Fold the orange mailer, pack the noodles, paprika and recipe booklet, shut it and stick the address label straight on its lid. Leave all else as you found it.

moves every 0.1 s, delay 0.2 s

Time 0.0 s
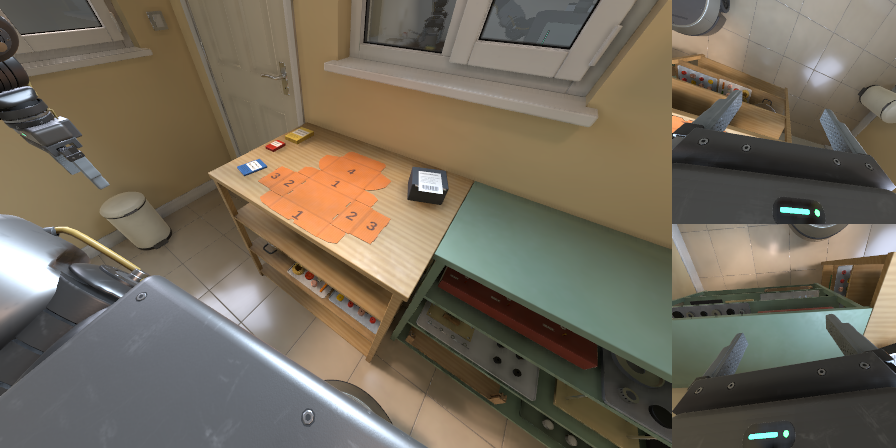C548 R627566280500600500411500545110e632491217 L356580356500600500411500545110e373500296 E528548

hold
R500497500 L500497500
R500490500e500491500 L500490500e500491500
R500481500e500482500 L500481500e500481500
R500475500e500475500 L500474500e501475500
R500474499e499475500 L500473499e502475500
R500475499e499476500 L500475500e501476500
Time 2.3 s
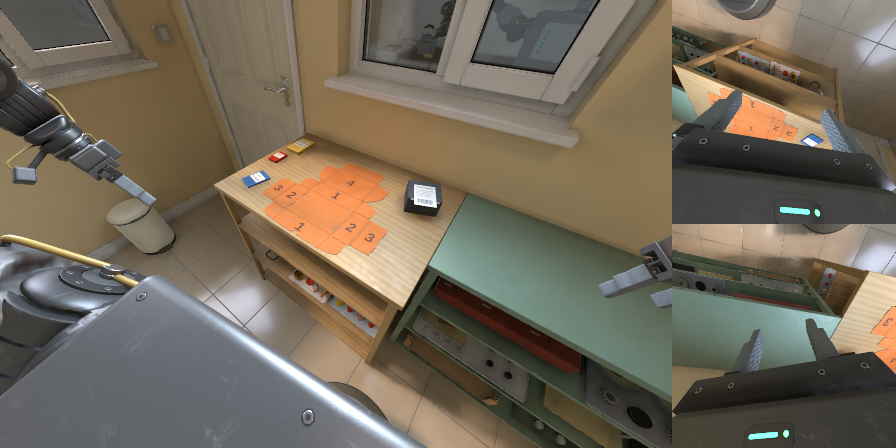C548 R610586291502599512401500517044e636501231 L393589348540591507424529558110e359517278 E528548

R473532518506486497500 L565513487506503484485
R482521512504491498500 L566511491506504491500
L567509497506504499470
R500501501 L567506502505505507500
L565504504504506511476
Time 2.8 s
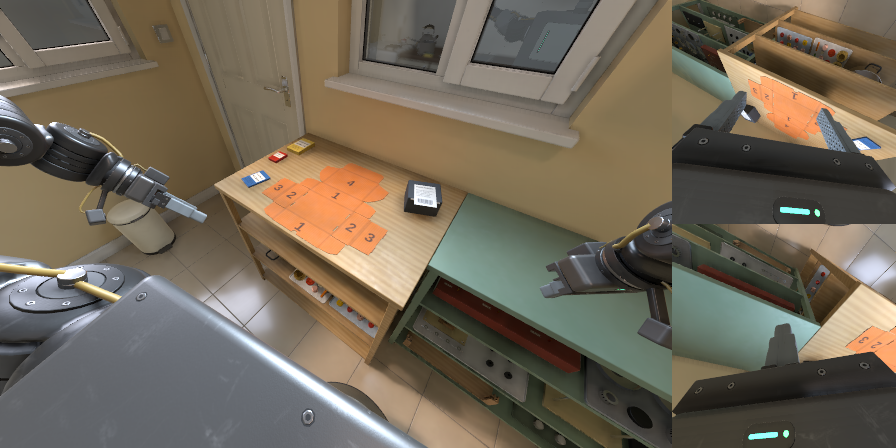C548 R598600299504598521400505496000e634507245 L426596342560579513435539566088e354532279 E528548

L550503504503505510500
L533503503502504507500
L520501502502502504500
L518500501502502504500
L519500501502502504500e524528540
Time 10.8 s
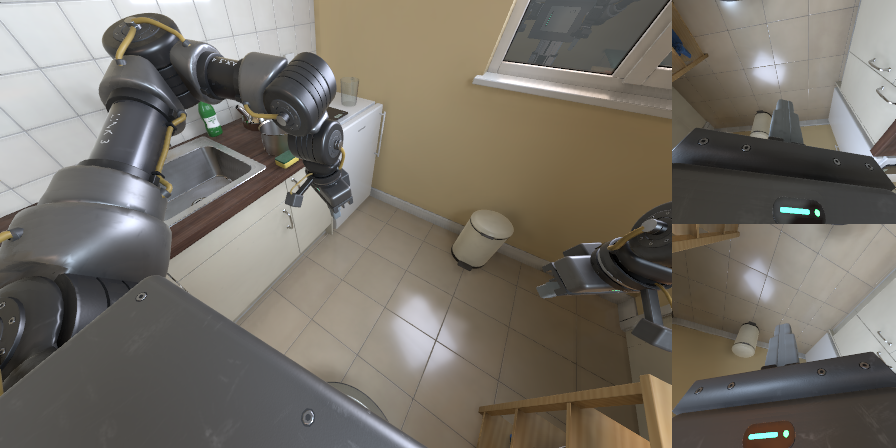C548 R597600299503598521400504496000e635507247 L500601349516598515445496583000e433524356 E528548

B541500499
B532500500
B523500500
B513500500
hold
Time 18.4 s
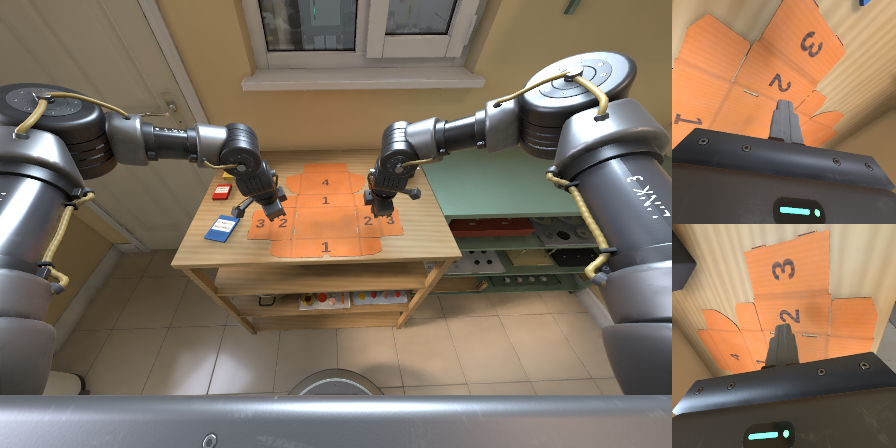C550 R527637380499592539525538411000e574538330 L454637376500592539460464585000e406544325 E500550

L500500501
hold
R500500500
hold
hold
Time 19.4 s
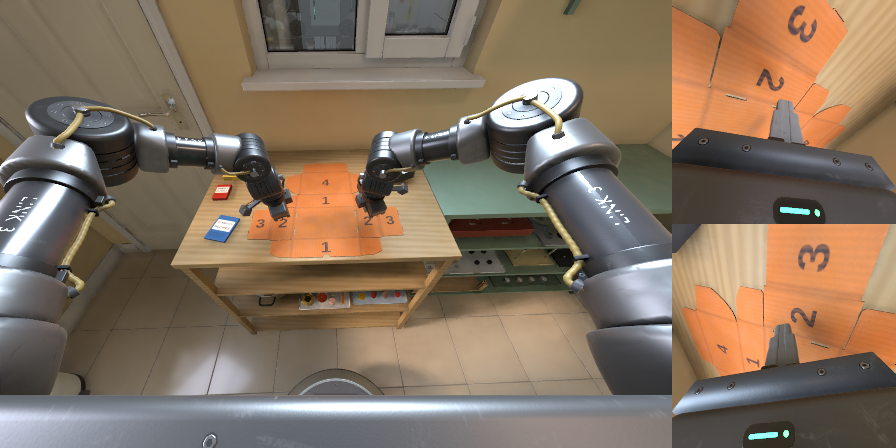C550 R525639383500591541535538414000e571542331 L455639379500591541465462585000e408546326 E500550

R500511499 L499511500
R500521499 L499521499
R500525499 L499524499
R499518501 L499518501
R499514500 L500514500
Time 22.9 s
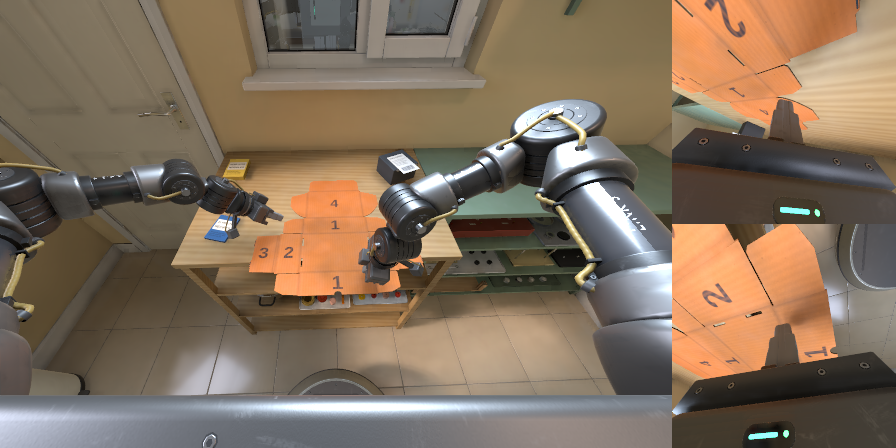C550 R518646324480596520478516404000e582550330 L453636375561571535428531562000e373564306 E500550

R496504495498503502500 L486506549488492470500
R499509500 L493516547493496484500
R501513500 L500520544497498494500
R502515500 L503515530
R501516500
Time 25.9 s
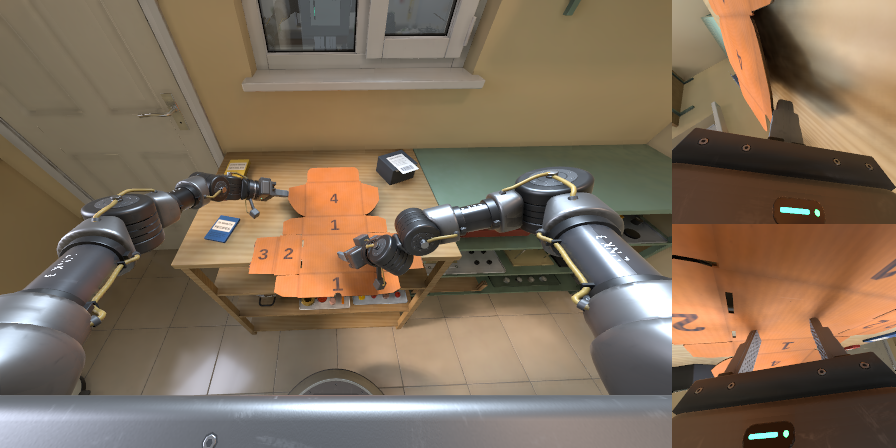C550 R510649350463573557417500445069e597573325 L459642405583545534444569545000e400583319 E500550

hold
hold
L501489495501504497500
L502477487503509495500
L503466479509517494500
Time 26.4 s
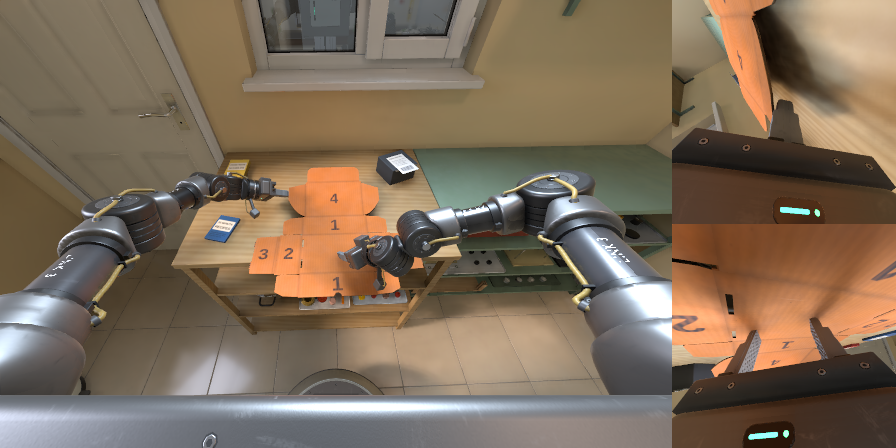C550 R510649350462573557417500445069e597573325 L460641404584544533445570546000e400583318 E500550

L504463473516523494500
L504460466524527497500
L504463460529527501500e471467494
L505468454530522505500e462460487
L504475449526517507500e460460481
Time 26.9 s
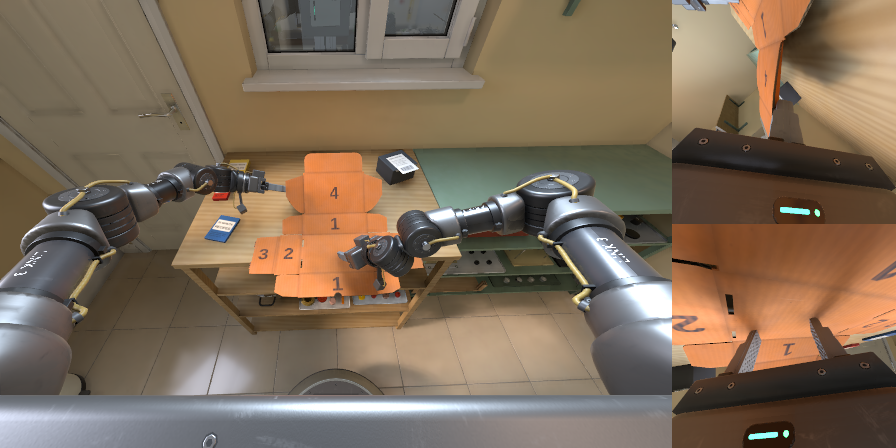C550 R510649350462573557417500445069e598573325 L461622389594533511472551581000e389573316 E500550

L503482446523513509500
L503489444519511510500
L503498444515509510500
L503505446512508510500
L502510453510507509500e483485485
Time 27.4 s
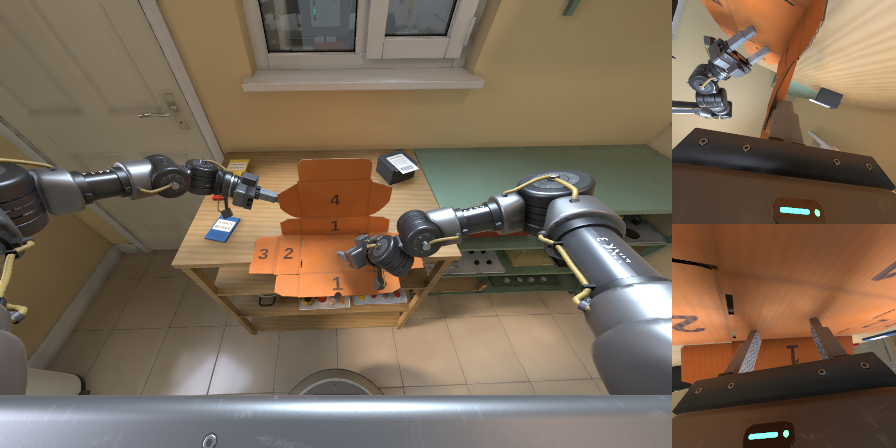C550 R510649350462573557417500445069e598573325 L463614363589545506487513598000e371556305 E500550

L502510467508506507500e491490491
L499501501e503490503
L496492534501502501500
L492490555
L489497556499500501500
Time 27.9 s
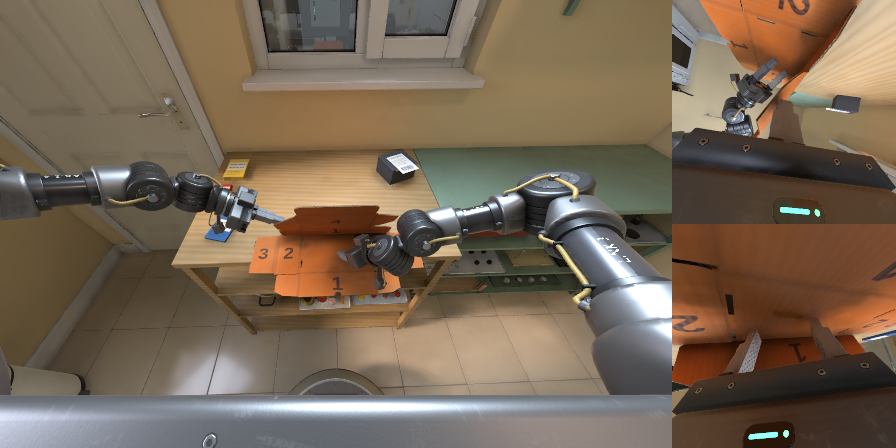C550 R510649350462573557417500445069e598573325 L463615355585553505494500600000e369550304 E500550

L479506547499500506500
L469512536499500511500
L458516521499500518500
L453518510499499522500
L467512504500499516500
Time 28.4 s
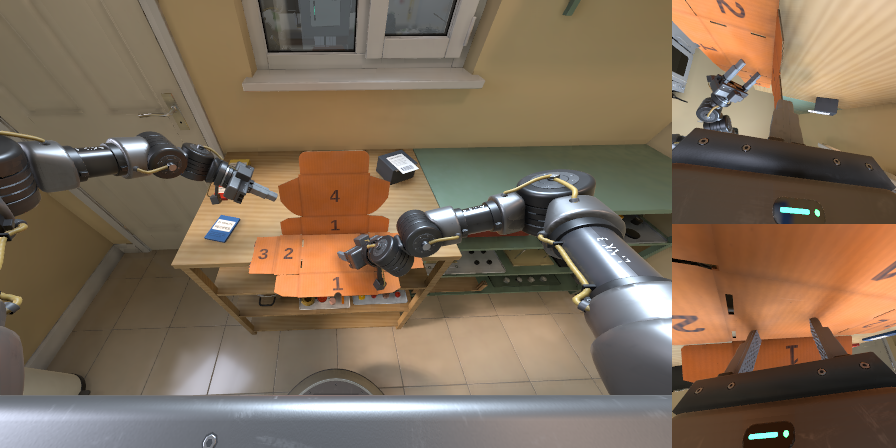C550 R510649350462573557417500445069e597573325 L450618374577564504495501600000e378546312 E500550

L485507502500500508500
hold
hold
hold
hold
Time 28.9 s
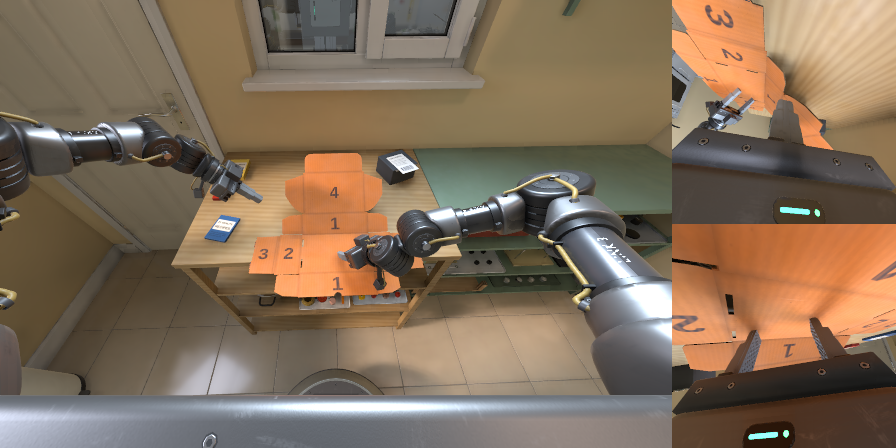C550 R510649350462573557417500445069e597573325 L442621375567574504494500600000e380541312 E500550

hold
L501502502
hold
L501502502
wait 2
L504527501499500502500
L508551501499500504500
L513564501499500505500
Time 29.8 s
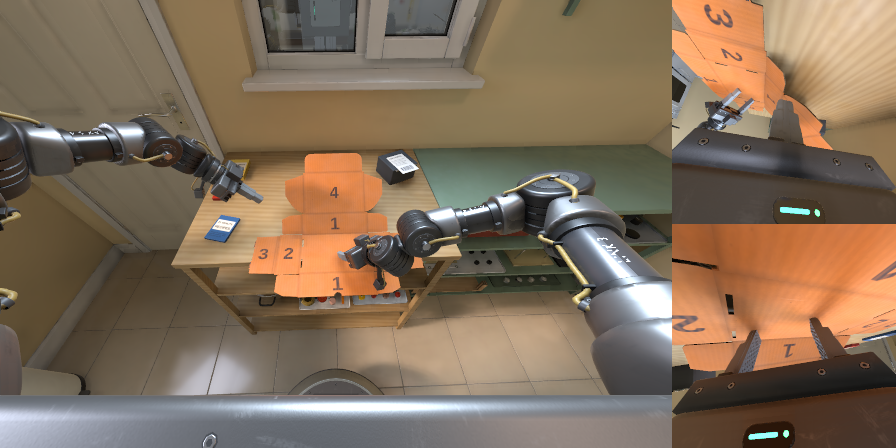C550 R510649350462573557417500445069e597573325 L442624375566575504494500600000e381543313 E500550

L516555503500500504500
L523542501500500503500
L528524499500500502500
L526502490500500504500
L520486479500500508500
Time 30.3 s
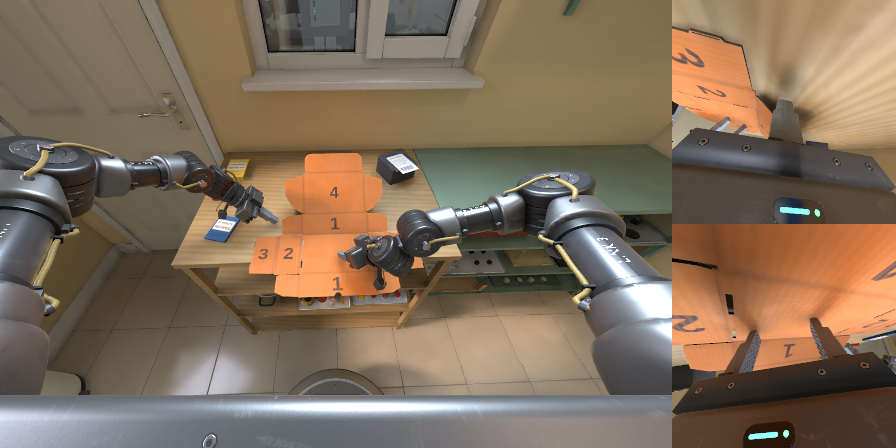C550 R510649350462573557417500445069e597573325 L452647375562579503495501600000e390557319 E500550

L521476474500500512500
R500512499 L527476475499500514500
L533480480499500515500e529466511
L537486486499500514500e542473515
L541495493499501509500e543485515
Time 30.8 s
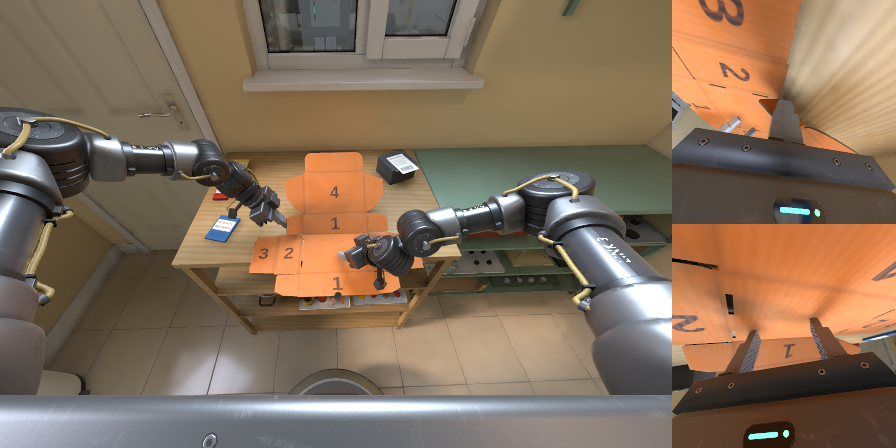C550 R510649350462573557416500445069e597573325 L464638364545589503494500600000e395544322 E500550

L542502500499500504500
L539510506499500501500
L537514510
L529515512
L519512511
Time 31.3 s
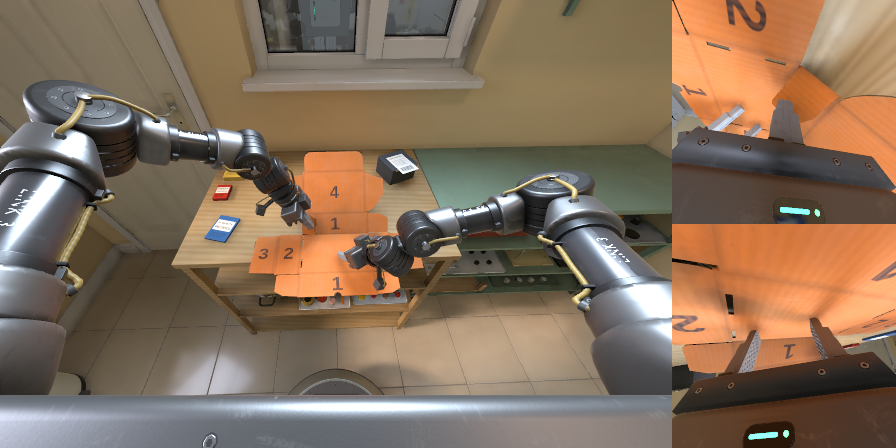C550 R510649350462573557416500445069e597573325 L483639363537593502494500600000e415543328 E500550

L495499501
L473487490
L457483489e457480488
L452489494500500499500e460485487
L451498501500500497500
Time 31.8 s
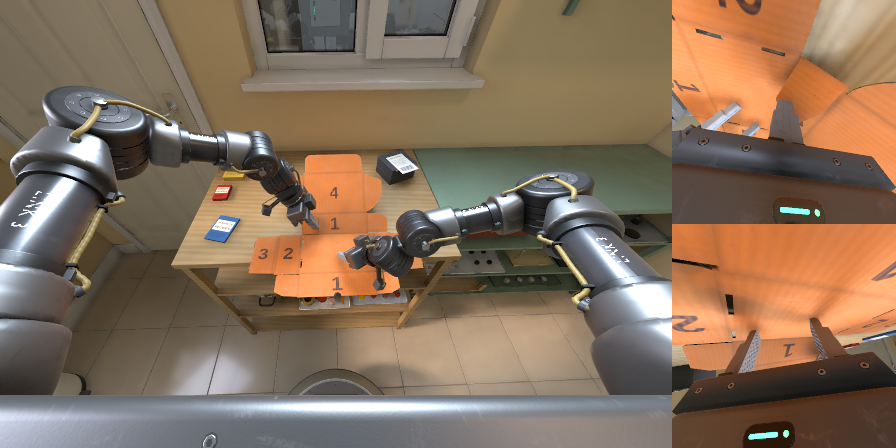C550 R510649350462573557416500445069e597573325 L479637362538593502494500600000e410542327 E500550

L453503501499500494500e454510483
L460500486499500495500e451510479
L470492472
L484492475
L495496489
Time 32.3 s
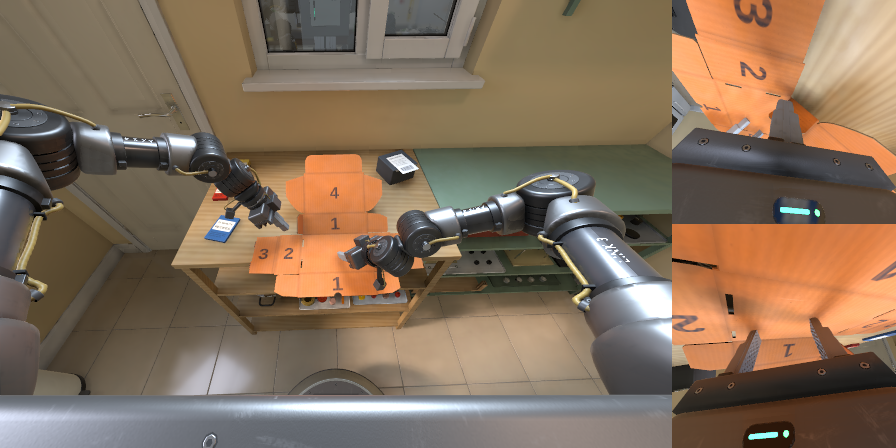C550 R511649350462573557416500445069e598573324 L458635356543590502494500600000e388542317 E500550

L500501500
hold
hold
hold
R500502499e494495503 L496504477
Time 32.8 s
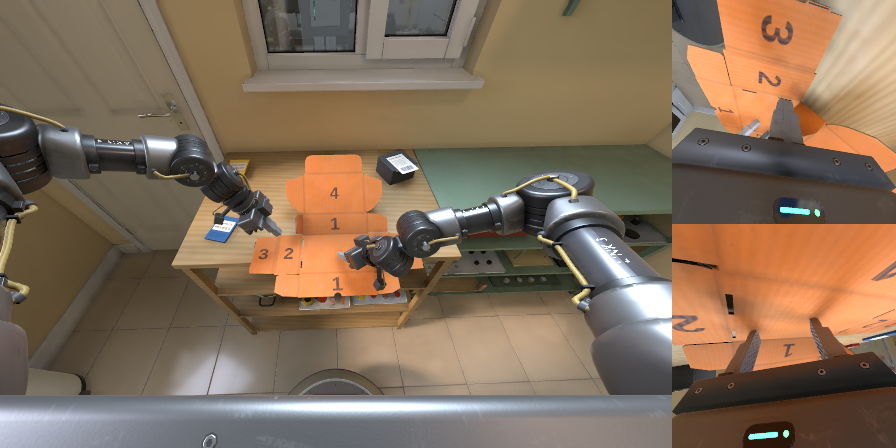C550 R510649350462573557416500445069e597573325 L457634353543590502494500600000e385541316 E500550

R500494500496498497500e491483507 L493506452
R498494503489488488500e481466513 L492507437501500499500
R498496507482477479500e470454516 L497505437502499497500
R501501509476471474500 L511508442505498493500
R502505510475473476500 L525512447507497488500
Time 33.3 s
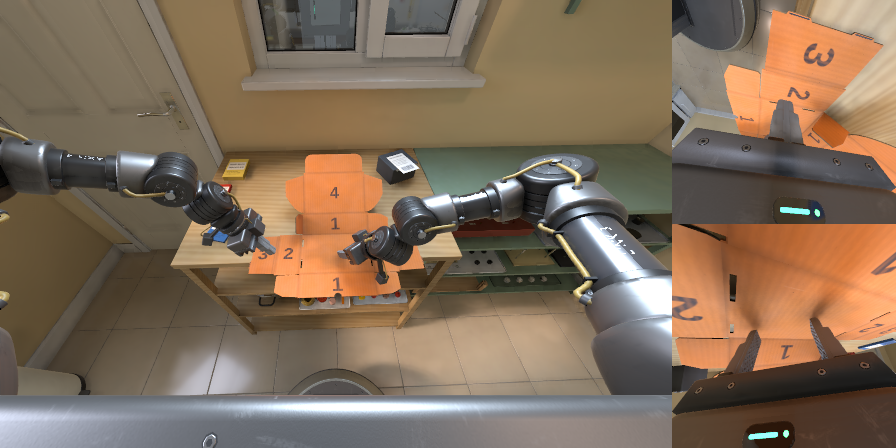C550 R510647351466584542426504433070e591562328 L455636331544590504494499600000e374543307 E500550

R501511506482482485500 L537513451510495484500e487545488
R500517501 L541513455511493483500e490560487
R501514498 L541517462510493485500e497570487
L538523474508494488500e504576484
L532534490505496492500e512564491
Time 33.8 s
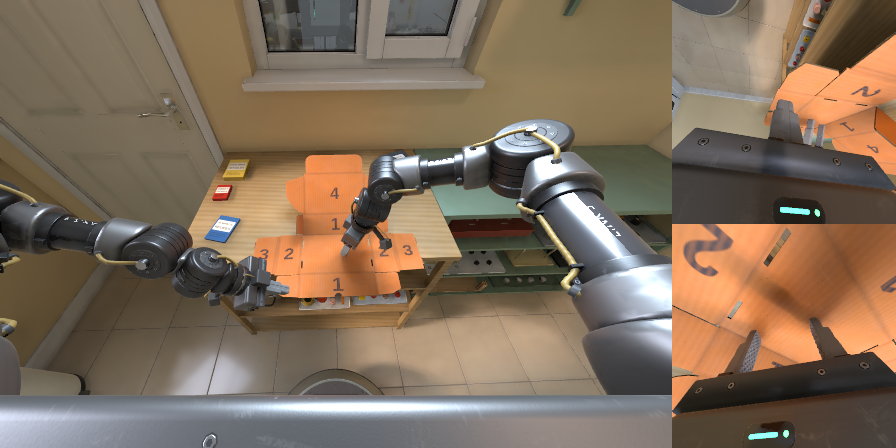C550 R510650354479597513447500416069e578555332 L471642308562575522483485597000e368567302 E500550

L525539503e517548497
L516531514e516525504
L510515518e511507507
L504494516
L501478511
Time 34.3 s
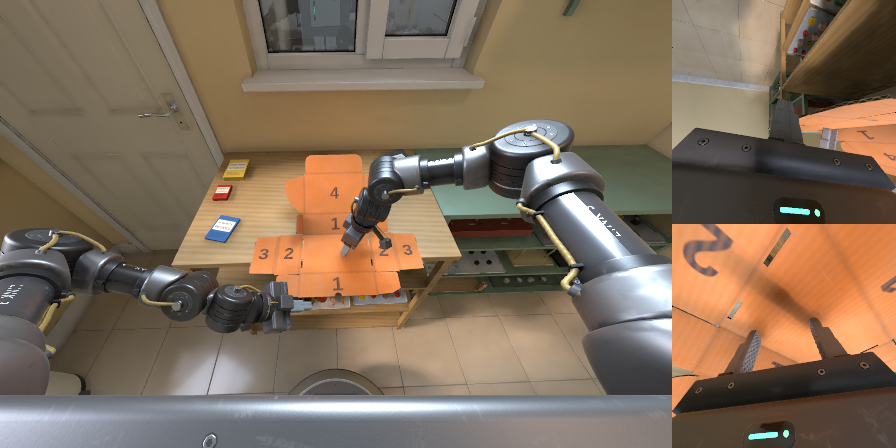C550 R510650354479597513446500416069e578555332 L482656308566569528478482596000e375586301 E500550

L500470511
L500470518
L500472525
L500477530
L500482535
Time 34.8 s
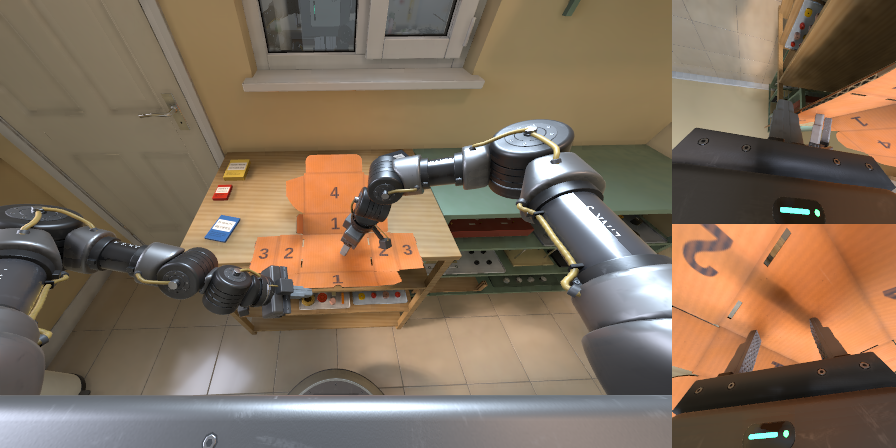C550 R510650354479597514446500416069e578555332 L482643314567570527479483596000e375574306 E500550

L500488537e506475510
L500493538e507480509
L501497537
L502500534
L502501526
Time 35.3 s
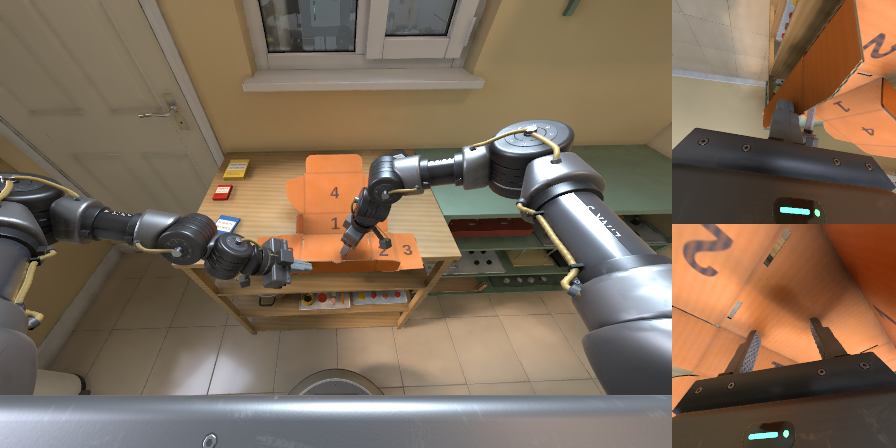C550 R510650354479597513446500416069e578555332 L482637329567570527479483596000e377564310 E500550

L501500503
L499500479
L499504462
L497510460e493517491
L487511466
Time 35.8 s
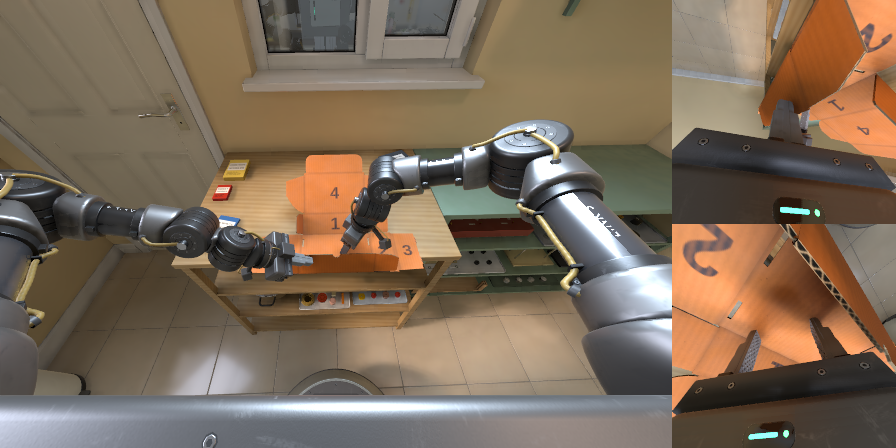C550 R510650354479597514446500416069e578555332 L482637327567569528478482596000e376565309 E500550

L473507476
L457501484
L451497489
L465497495
L486499499
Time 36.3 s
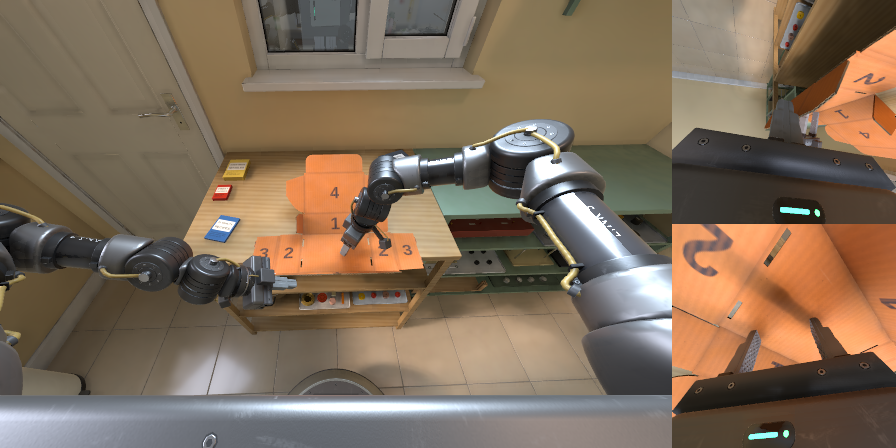C550 R510650354479597513446500416069e578555332 L467639314566569528478482596000e361567293 E500550

hold
hold
hold
hold
hold
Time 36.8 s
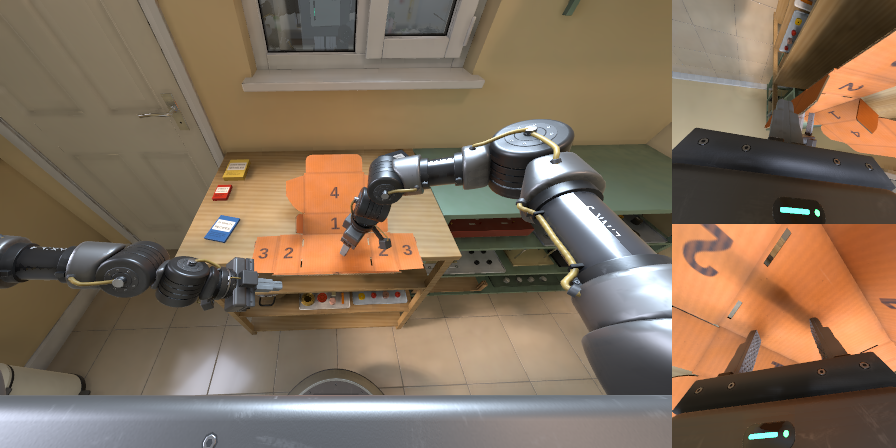C550 R510650354479597513446500416069e578555332 L463639313566569528478482596000e358566289 E500550

L500501502
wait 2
L500500501
hold
L487498505497502504500
L465494512493506510500e494464497
L461499516493506512500e494464499
L479514513496502507500
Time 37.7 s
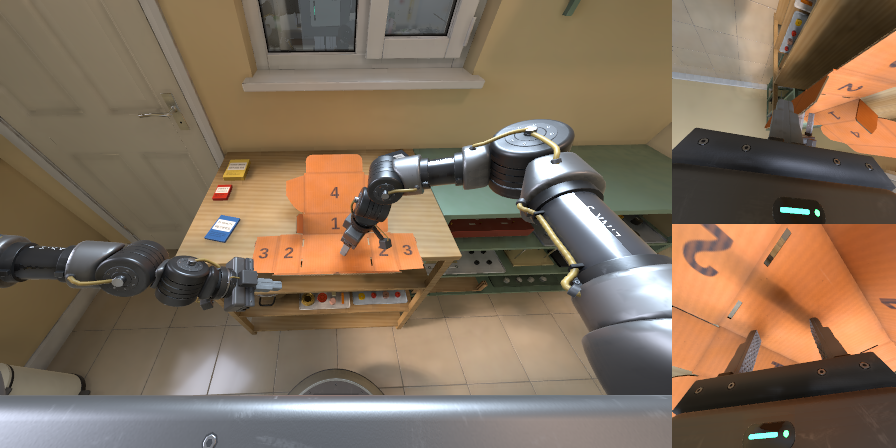C550 R510650354479597513446500416069e578555332 L460638314565572525481484597000e357561289 E500550

L503524509499500502500
L518520510
L521507518499501503500
L517495528496503507500
L514487537494504512500e540467544
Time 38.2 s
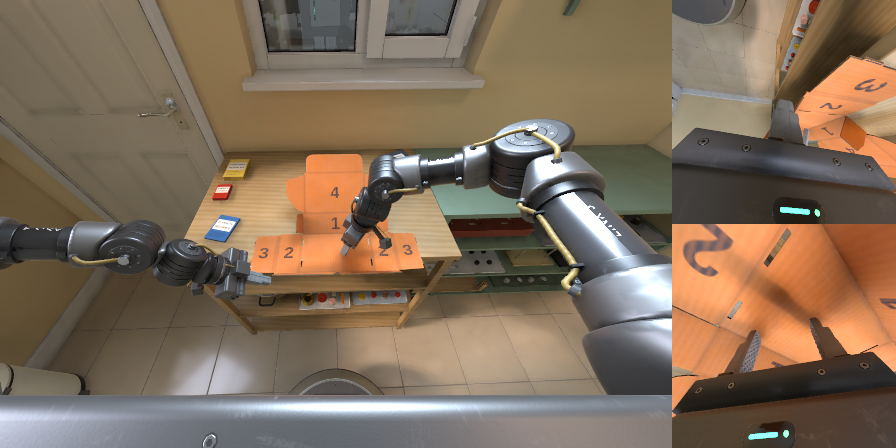C550 R510650354479597513446500416069e578555332 L457644320560578519486487598000e363560296 E500550

L517486538492504515500e553461548
L526488533491504515500
L533491526492503513500
L538495516494502510500
L541500506
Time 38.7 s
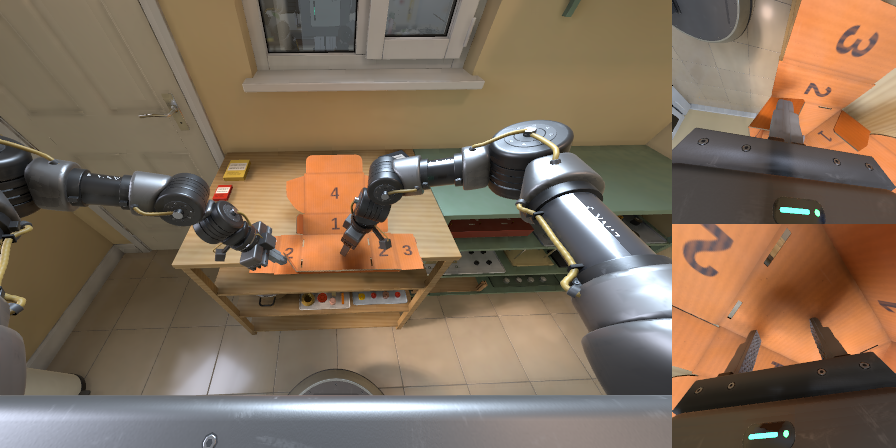C550 R510650354479597513446500416069e578555332 L466639335543590505494497600000e387546317 E500550

L540505497e540502517
L538508491e534506513
L531509486
L523509484
L503504494
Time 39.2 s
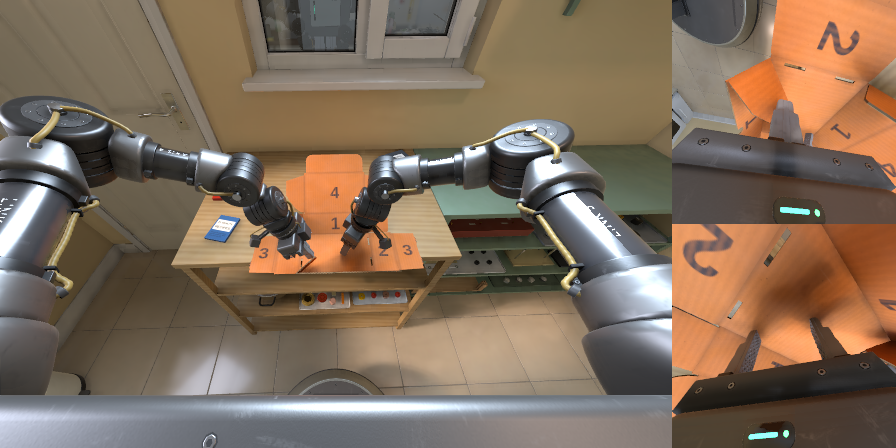C550 R510650354479597513446500416069e578555332 L485640335537593501495501600000e407546326 E500550

L476495513
L452490521501500499500
L439493512501500497500e439494474
L437496494502499495500e434497466
L438493478502499495500e432495458
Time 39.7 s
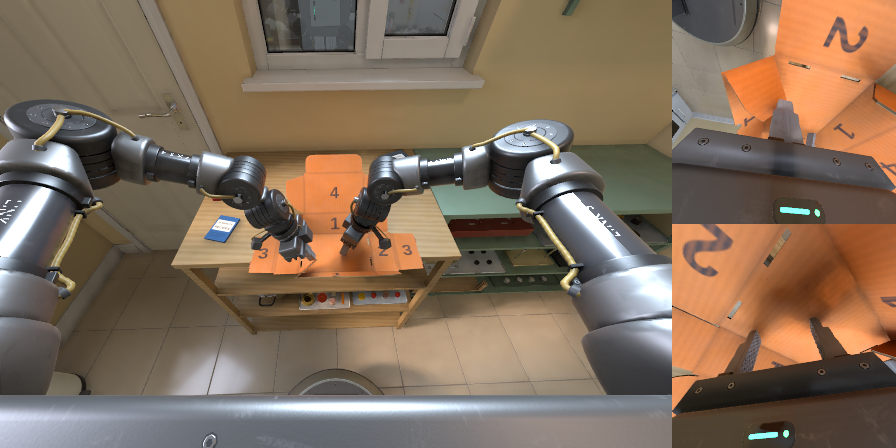C550 R510650354479597513446500416069e578555332 L477639337538593502495499600000e394545321 E500550

L453492475502499497500e448496463
L476496485e473500479
hold
hold
hold
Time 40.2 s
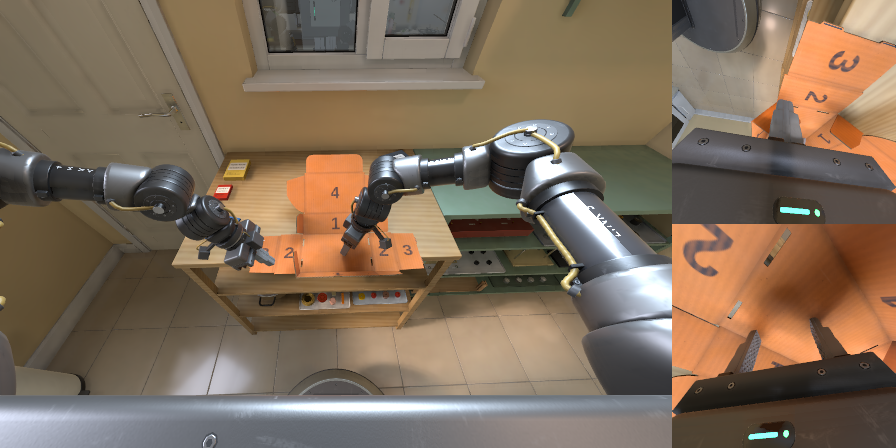C550 R511650354479597513446500416069e578555332 L455636329543590506494496600000e374544308 E500550

L474505502502499496500
L449510504505498492500
L433515504506497490500e442519436
L439517504506497491500e457521442
L459528503504498494500e475525461
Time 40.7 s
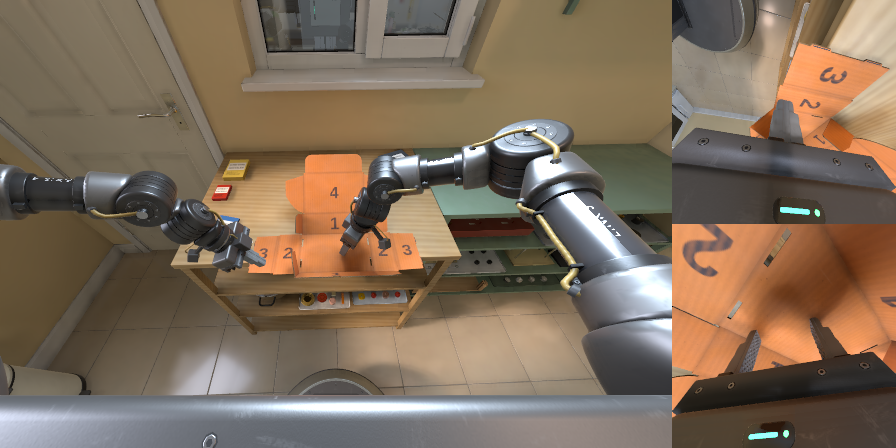C550 R510650354479597514446500416069e578555332 L443638329549587510492493599000e359549292 E500550

L482539503502498497500
L502543503
L512536504
L519514504500500500500
L521491504
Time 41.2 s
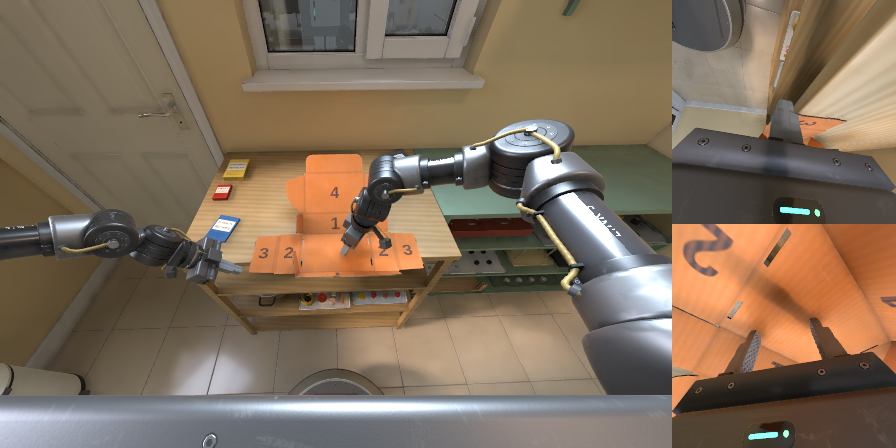C550 R510650354479597513446500416069e578555332 L430654330555582516488489599000e355561286 E500550

L520469503
L518456502e500476503
L523450503e503474507
L529451504e507473512
L533456503500500503500e516472521
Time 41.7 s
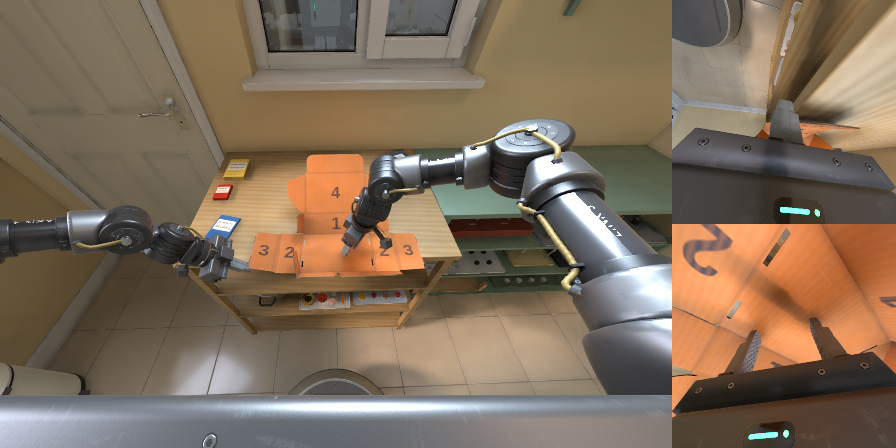C550 R511650354480597513446500416069e578555332 L439644331554582516488489599000e357555289 E500550

L537460503499500505500
L542466502499500509500
L546471503499500511500
L550479503500501512500
L548488503499500511500e566468542
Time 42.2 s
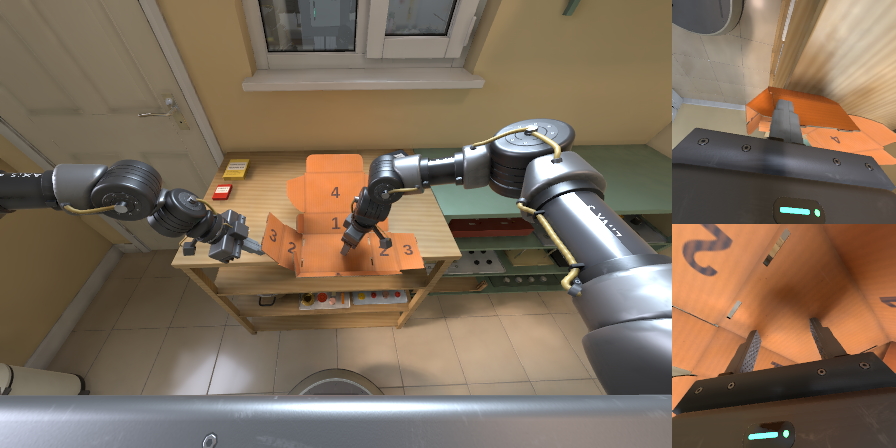C550 R511650354480597513446500416069e578555332 L456624332547587516489488599000e372540305 E500550

L542495503499500509500
L529500503500500506500
L497502502500500499500
L465504501500500492500
L445511499500500488500
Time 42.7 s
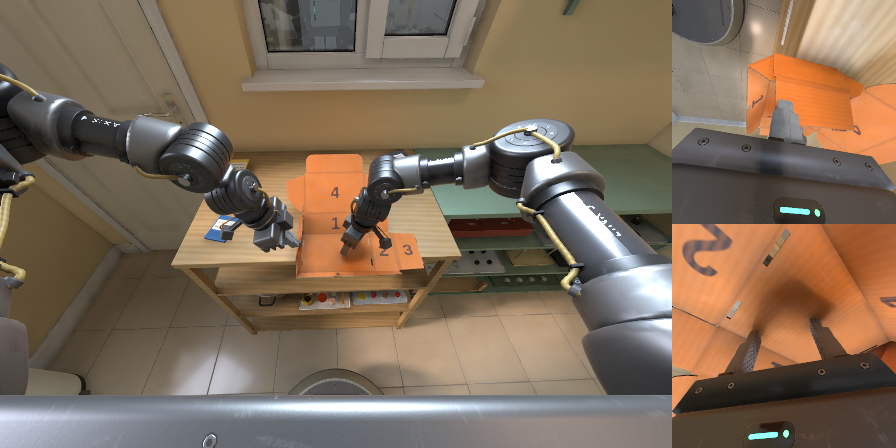C550 R510650354479597513446500416069e577555332 L475619333533593515491487599000e393531318 E500550

L443519499500500487500e427535450
L450527500500500488500e440537450
L456527500500500489500e452531452
L466505499500500493500
L476478501
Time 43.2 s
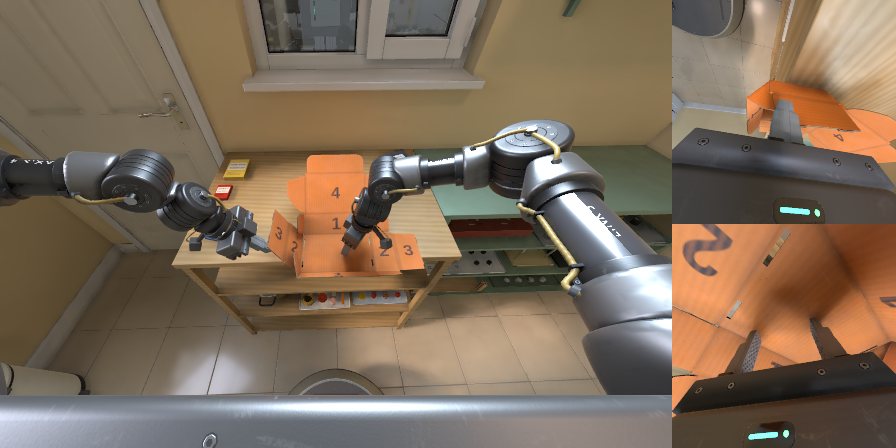C550 R510650354479597513446500416069e578555332 L451627332550585516489489599000e362547295 E500550

L490474502
L498489501500500500500
hold
hold
L499501502
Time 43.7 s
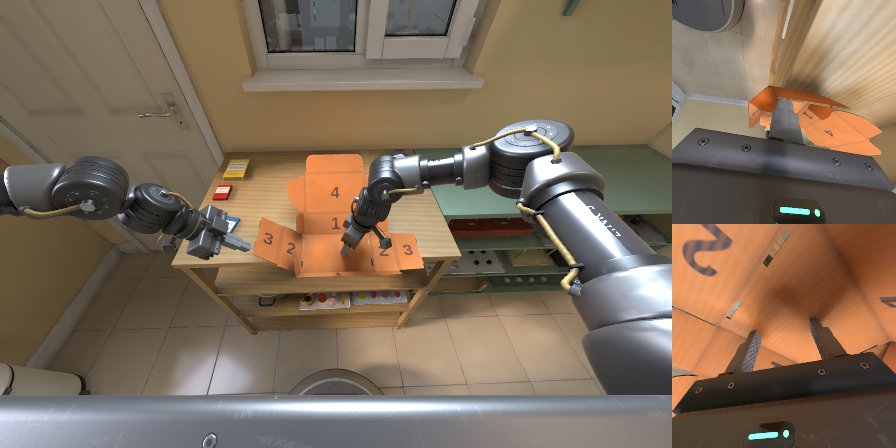C550 R510650354479597513446500416069e577555332 L443622331554582516488488599000e356545287 E500550

R502500499 L511498507499500506500
R507479499 L532494515499500516500
R518468501499504503481 L551491522499501523500e579457575
R534474502497512509500e549486489 L559492523500500524500e596456572
R544488501495518514462 L559499521500500519500e595471557
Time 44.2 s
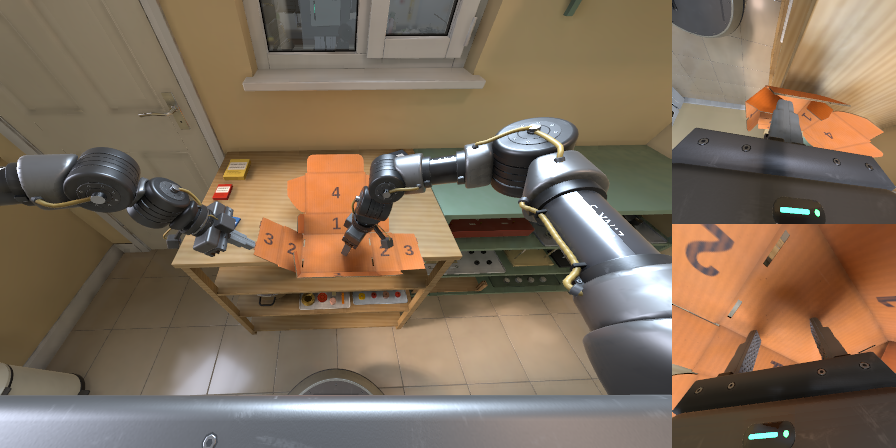C550 R513645353480597513446500416070e583550330 L451620334544589515490488599000e373536303 E500550

R545493501494520515500 L556509518500500511500e579492540
R542494502492519515460 L551518517e564509529
R540494504491519515473 L547524516e552516522
R539496511489518515481 L539532513
R538497521486516515500 L528543507
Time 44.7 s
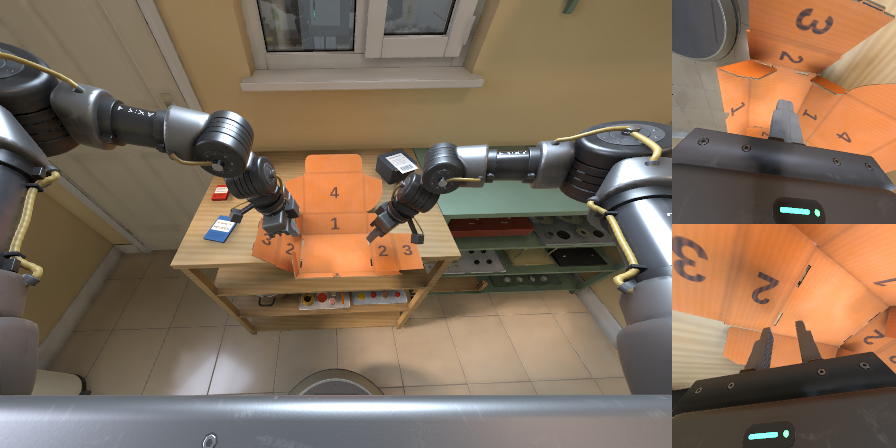C550 R532639354462592512426477437018e613553319 L477624345523596514493488599000e409532324 E500550

R534498534483514516495 L516550503
R530500545481512516500 L507552501
R521500541484508512500e479505514 L502544501
R509500523491503506500e481500512 L500533501
Re491497505 L500520499
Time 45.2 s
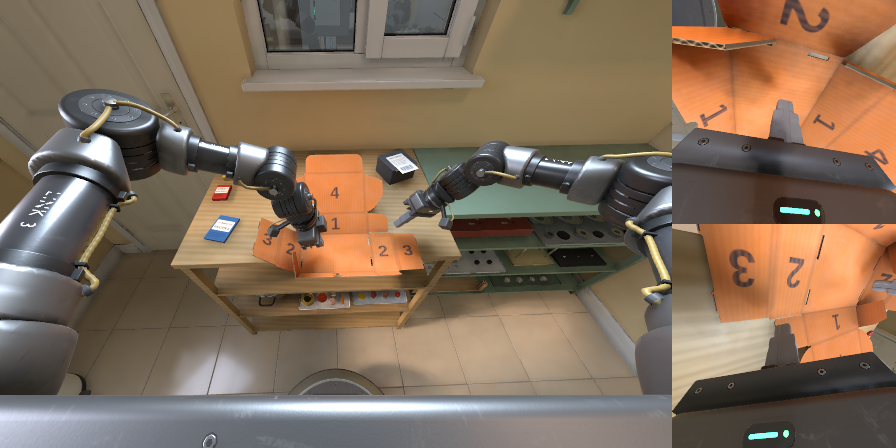C550 R550638369441581500424444467000e617559317 L488645348523596514493488599000e419550329 E500550

hold
R501501500 L500512499
hold
R499501503
hold
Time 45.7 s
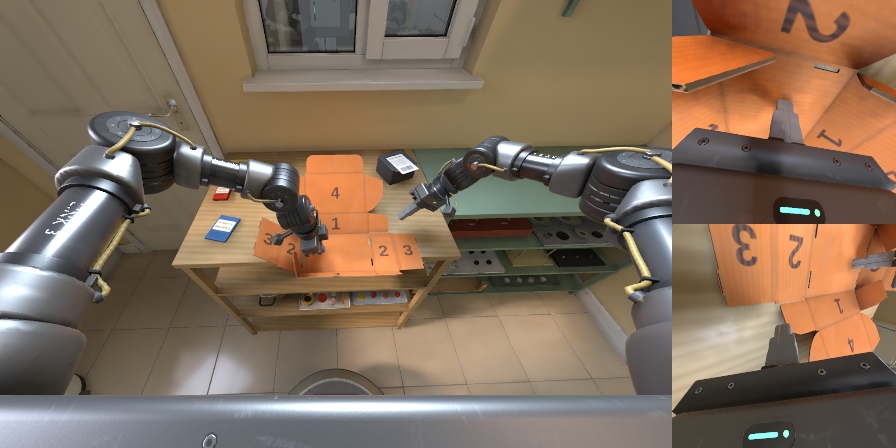C550 R551638373438579497425440471000e615558319 L488650349523596515492486599000e420552330 E500550

R499503504
R496516515
R491528524
R481529520
R474520506500501499500
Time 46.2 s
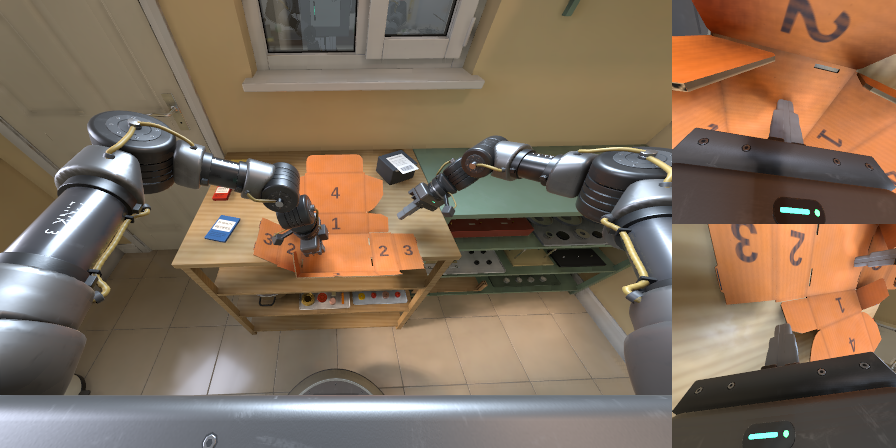C550 R550641376438579497425440471000e608562322 L488650349523596516492486599000e420552330 E500550

R477502489501501496500
R483485478501500492500
R479476474500499489500 L500512499
R474477475500500486500e495469505
R468481480500500485500e480471510
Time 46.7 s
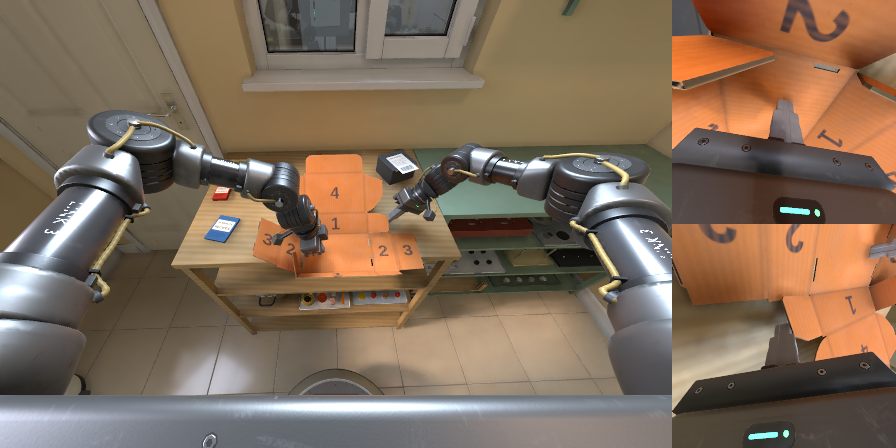C550 R540643374444583498421446470000e606560323 L488650349523596515492486599000e420552330 E500550

R465487485500500486500
R462495491500500491500 L500512499499500500500
R459503497
R460511502
R464514506
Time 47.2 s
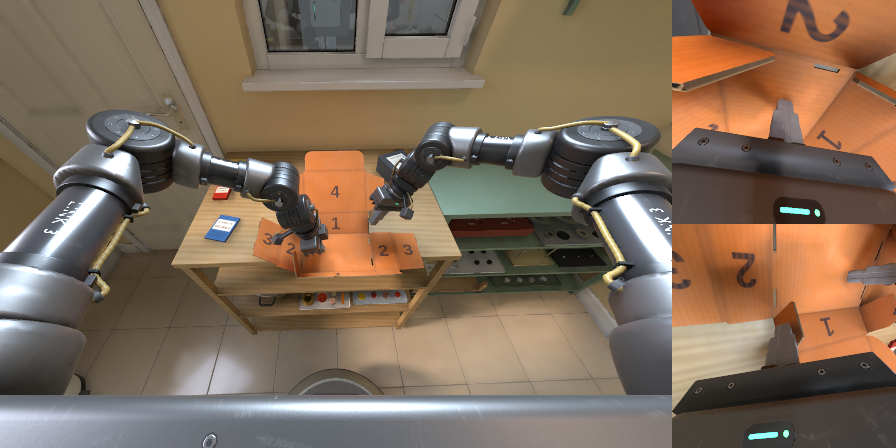C550 R524636365463593499411464470000e593552329 L489650349523596516492486599000e420552330 E500550

R471515509
R481512509
R508499502
R534487494e535487492
R553484495500500501500e549483487
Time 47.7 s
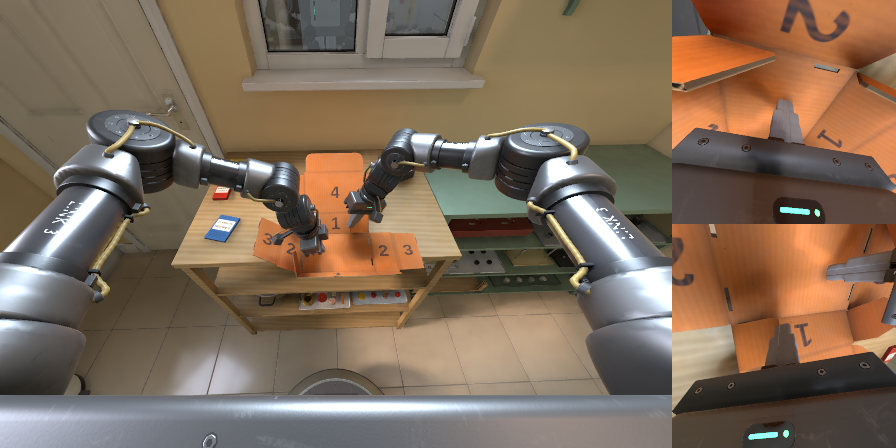C550 R510641367463593499412464470000e583556331 L489650349523596516492486599000e420552330 E500550

R557490500500498503500
R551497501503491504500
R543500495507481505500
R533497483513469504500
R525493476517463502500e533486482
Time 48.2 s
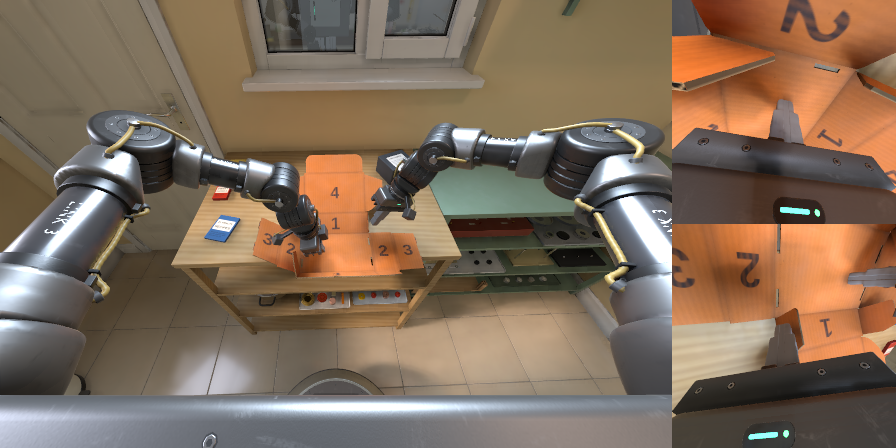C550 R533636365459591499416462462000e605551324 L488650349523596516492486599000e420552330 E500550

R513494482513473501500e521488488
R505499493e508493495
R500501501500498500500e500498500 Le502505501
hold
R500501502
